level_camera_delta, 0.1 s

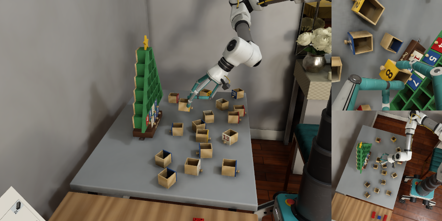R 86 535 1064, -59 80 10, -79 -60 14, 44, tips 0 30 179, 26 12 201, -24 12 201. Camera 653, -2 47 88, 100 5 0

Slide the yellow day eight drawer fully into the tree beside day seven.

R452502560502492505485t500500500i492498499m508498498
